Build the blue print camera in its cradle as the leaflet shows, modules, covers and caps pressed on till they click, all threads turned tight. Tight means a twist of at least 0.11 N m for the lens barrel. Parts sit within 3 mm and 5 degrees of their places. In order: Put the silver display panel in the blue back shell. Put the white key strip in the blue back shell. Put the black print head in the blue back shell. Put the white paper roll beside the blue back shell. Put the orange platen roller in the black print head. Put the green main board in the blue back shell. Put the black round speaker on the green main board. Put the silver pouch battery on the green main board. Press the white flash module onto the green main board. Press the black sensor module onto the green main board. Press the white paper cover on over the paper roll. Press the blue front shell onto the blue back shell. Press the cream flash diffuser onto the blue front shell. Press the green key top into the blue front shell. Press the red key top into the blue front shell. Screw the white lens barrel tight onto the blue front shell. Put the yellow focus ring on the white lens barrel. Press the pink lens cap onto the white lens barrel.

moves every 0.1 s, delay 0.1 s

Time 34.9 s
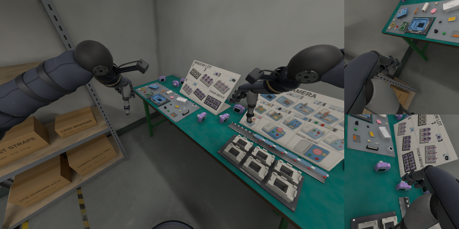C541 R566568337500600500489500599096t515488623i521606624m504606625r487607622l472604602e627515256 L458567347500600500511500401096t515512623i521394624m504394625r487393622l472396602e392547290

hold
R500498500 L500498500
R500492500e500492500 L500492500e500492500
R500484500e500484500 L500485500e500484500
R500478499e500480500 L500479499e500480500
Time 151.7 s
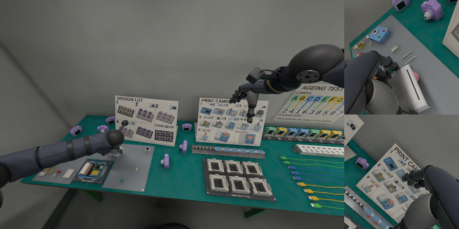C541 R566568337500600500489500599096t515488623i521606624m504606625r487607622l472604602e627515256 L416645339504599512595500468053t515499625i516408626m507455562r490458556l478458551e380575275

L458499477500549500500
L459499478500547500500
L466499483500538499500
L474500488501528499500
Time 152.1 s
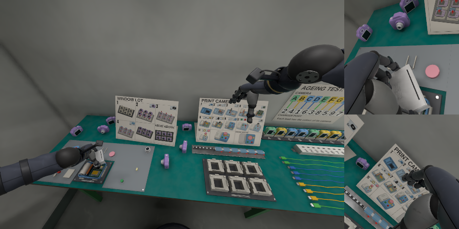C541 R566568337500600500489500599096t515488623i521606624m504606625r487607622l472604602e627515256 L398645329510599505548499412053t515499625i516408626m507455562r490458556l478458551e364564242

L479500490501523499500t503472499i501527499r500499500
R500500501 L480500490500521500500
L481501491500519500500
L484503492500517500500
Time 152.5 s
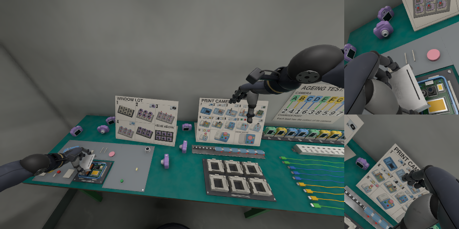C541 R566568337500600500489500599096t515488623i521606624m504606625r487607622l472604602e627515256 L388645323512599501511499401053t516499625i515408626m507455562r490458556l478458551e362560230

L490504496500512500500
L495504499
L499503500500502500500
R501500500 L501501500
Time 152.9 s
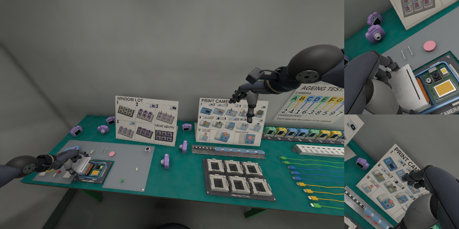C541 R566568337500600500489500599096t515488623i521606624m504606625r487607622l472604602e627514256 L383647321512599499494500400053t516499625i515408626m507455562r490457556l478458551e363560229

hold
hold
L501506500500501500500
L501512500500503500500t500472499
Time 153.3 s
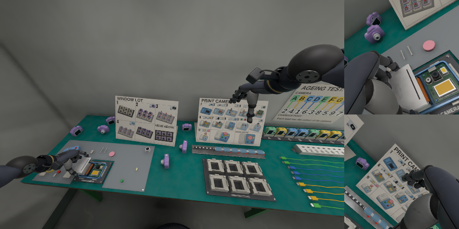C541 R566568337500600500489500599096t515488623i521606624m504606625r487607622l472604602e627515256 L383647321512599499493500400053t516499625i515408626m507455562r490457556l478458551e362560229

L500513500
L500511500e499498507
L500509500e501500507
L500508501e500501505
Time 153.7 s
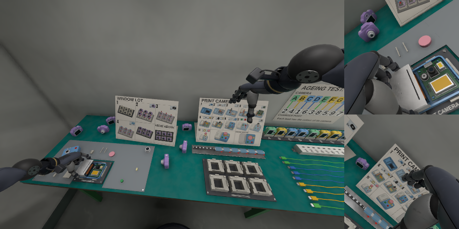C541 R566568337500600500489500599096t515488623i521606624m504606625r487607622l472604602e627515256 L383653321512599498490500400053t515499625i515408626m507455562r490457556l478458551e363561232

L500510499
L500507500
R500500500 L500509499
L500512499
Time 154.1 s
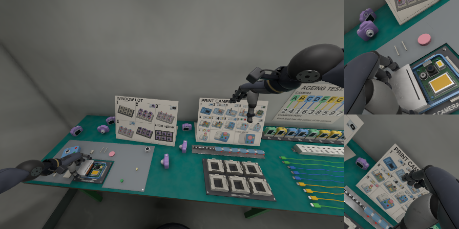C541 R566568337500600500489500599096t515488623i521606624m504606625r487607622l472604602e626515256 L383655322512599499490500400053t515499625i515408626m507455562r490457556l478458551e362561235

L500512500
hold
hold
hold
L500506499
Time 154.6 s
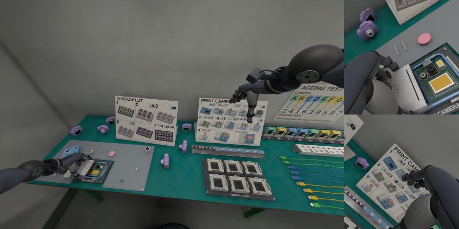C541 R566568337500600500489500599096t515488623i521606624m504606625r487607622l472604602e626515256 L383656322512599500490501400053t515500625i515409626m507455562r490457556l478458551e362561236

L500502499t501478500i501520500
L500501499t500493501i500507501
L500501499t500501500i500499500
L500501499t500502500i500498500
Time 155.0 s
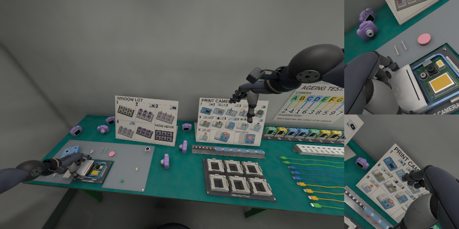C541 R566568337500600500489500599096t515488623i521606624m504606625r487607622l472604602e627515256 L383655321512599499490500400054t515501625i515408626m507455562r490457556l478458551e363561234

L499501499t500503500i500497500
R499500500 Lt500504500i500497500
L500499500t500502500
L500495500t500501500i500498500m500501503r500501502l500501501
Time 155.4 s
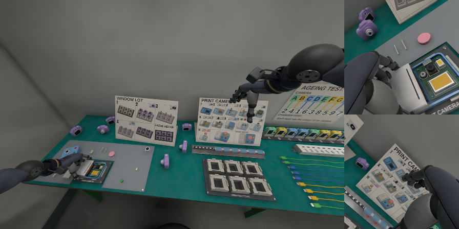C541 R566568337500600500489500599096t515488623i521606624m504606625r487607622l472604602e627514256 L383655321512599498490500400060t515505624i515404626m507455562r490457556l478458551e363561234

L500491500i500498500m500501506r500503503l501502505
L500486499t500501500i500498500m500500507r500502506l500501503
L500483500t500502500i500497500m500500506r500501504l501502506
L500486501500499500500m500500505r500500503
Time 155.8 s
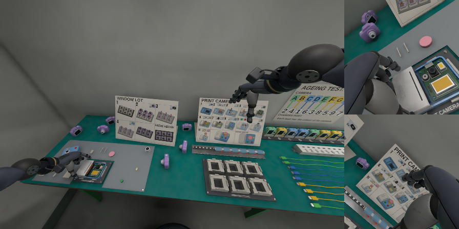C541 R566568337500600500489500599096t515488623i521606624m504606625r487607622l472604602e627514256 L383651321512599498490500400062t515506624i515402626m507456569r490460561l478460555e362560232

L498490501500497500500m500501504r500500502
R501500500 L493493505500490500500r500500502l500500502
L489495508500482500500m500500502r500500502
L486498510500476500500r500500502
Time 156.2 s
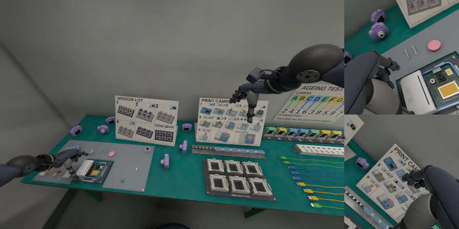C541 R566568337500600500489500599096t515488623i521606624m504606625r487607622l472604602e627515256 L381646323512599500502500400064t515507624i515400625m507457573r490460564l479461559e362559230

L482500512500472500500r500500502
L479500514500468500500
Re500500501 L474500517500461501500e502510516
L471500520500456501500e504513526
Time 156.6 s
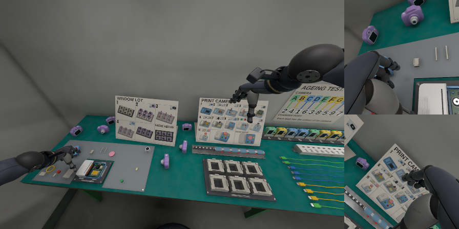C541 R566568337500600500489500599096t515488623i521606624m504606625r487607622l472604602e627515256 L372646328511599505545499411064t515507624i515400625m507456574r490460566l479461559e363560233

L470501520500453500500e506512533
L471499521501453500500e509512540
L471500520500454501500e513513545
L472500519499455501500e517512548
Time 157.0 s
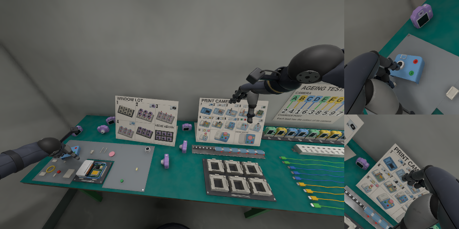C541 R566568337500600500489500599096t515488623i521606624m504606625r487607622l472604602e627515256 L359646337505599512592500461064t515507624i515400625m507456574r490460566l479461559e365566246

L474500518499457500500
L478501516500463500500
L484503512499472500500
L490506508499482500500
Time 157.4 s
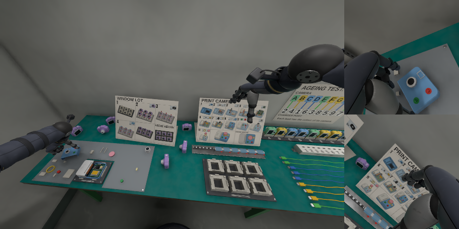C541 R566568337500600500489500599096t515488623i521606624m504606625r487607622l472604602e627515255 L347647345498599512598500520064t515507624i515400625m507456574r490460566l479461559e373571265

L495507504500491501500
L498506501500496501500
L499503499
hold
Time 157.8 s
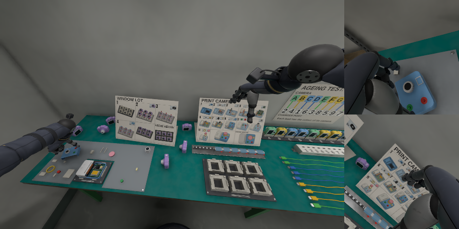C541 R566568337500600500489500599096t515488623i521606624m504606625r487607622l472604602e627515256 L345649347496599511594500533064t515507624i515400625m507456574r490460566l479461559e379574273

hold
hold
L499503502
L498508503500501500500
L498516502
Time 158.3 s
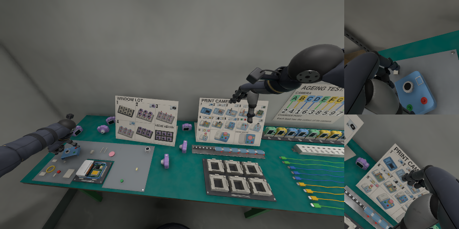C541 R566568337500600500489500599096t515488623i521606624m504606625r487607622l472604602e627515256 L345650347496599511594500533064t515507624i515400625m507456574r490460566l479461559e379575274

L499521500
L500518500
L500511500
R499500500 L500505499
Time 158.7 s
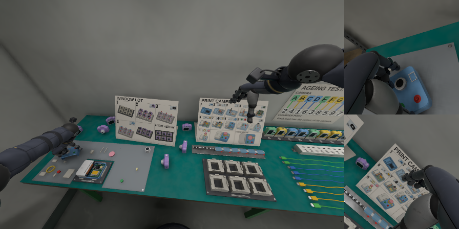C541 R566568337500600500489500599096t515488623i521606624m504606625r487607622l472604602e627515256 L345657347496599511595500532064t515507624i515400625m507456574r490460566l479461559e382579276

R500500500 L501502499
L500500500
Lt500496500i500502500
Li500503500
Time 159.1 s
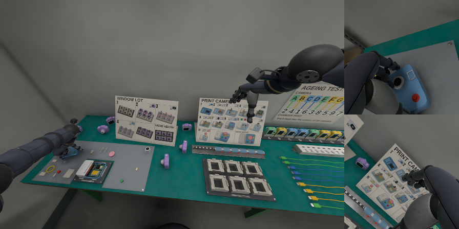C541 R566568337500600500489500599096t515488623i521606624m504606625r487607622l472604602e627515256 L345659347496599511595500532064t515507624i515400625m507456574r490460566l479461559e383579276

Lt500496500i500503500
Lt500496500i500504500
Lt500496500i500504500
Lt500496500i500504500
Lt499500500i500501500
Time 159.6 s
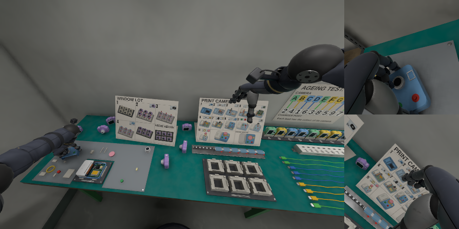C541 R566568337500600500489500599096t515488623i521606624m504606625r487607622l472604602e627515256 L345659347496599511595500532055t515501625i515405626m507456574r490460566l479461559e383579276

Lt501485501i501515501m500500498r500500499l500500499
Lt502469499i502531499m500500497r500500497l501500497
Lt503457495i503541495m500500497
Lm500500497r500500497
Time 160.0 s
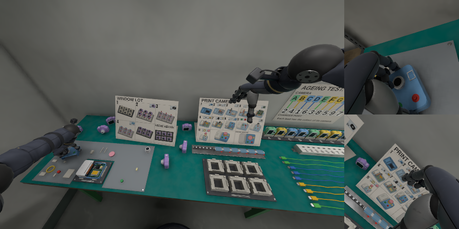C541 R566568337500600500489500599096t515488623i521606624m504606625r487607622l472604602e627515256 L345659347496599511595500532052t515499625i515408626m507456572r490460564l479461557e383579276

L500498500t502458494i503542494m500500497r500500497l501500498
L500496500m500500497l500500498
L500492500m500500497r500500497l500500498
L500488500m500500497r500500497l500500498
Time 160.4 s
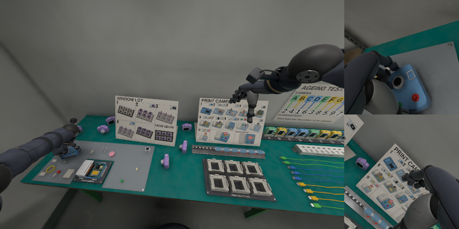C541 R566568337500600500489500599096t515488623i521606624m504606625r487607622l472604602e627515256 L345658347496599511595500532051t515498625i515408626m507456569r490460561l479461555e382579276

L500485500
L500484500m500500497r500499498l500499498e495489498
L500490500
hold
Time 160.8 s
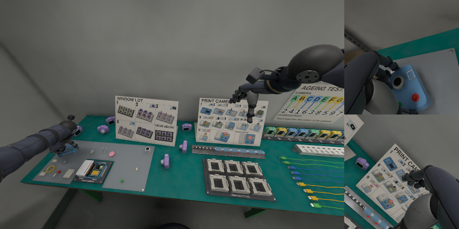C541 R566568337500600500489500599096t515488623i521606624m504606625r487607622l472604602e627515256 L345652347496599511595500532051t515497625i515408626m507456565r491460558l479460553e380576275

L500500499m500499498r499499499l500499499
hold
hold
L500492500r500499499l500499499
L500485500
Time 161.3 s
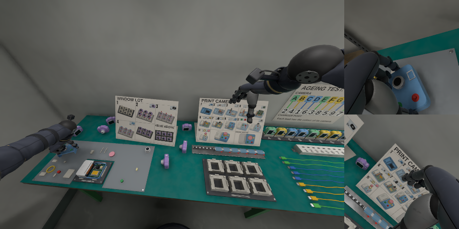C541 R566568337500600500489500599096t515488623i521606624m504606625r487607622l472604602e627515256 L345652347496599511595500532051t515497625i515408626m507455563r490459557l478459552e380575274

L504482498500504500500
L509483495500509499500
L516489491500517499500
L523497487500525500500
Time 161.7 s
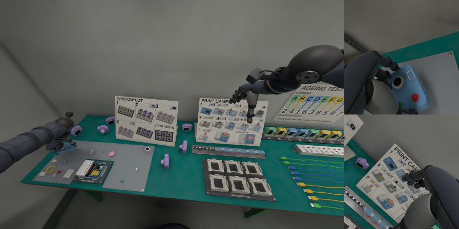C541 R566568337500600500489500599096t515488623i521606624m504606625r487607622l472604602e627515256 L347644346497599512597500526051t515497625i515408626m507455563r490458556l478458551e376571270

L530501483500533500500
L536501481500539500500
L539500480500541499500e484486459
L539499480500542499500
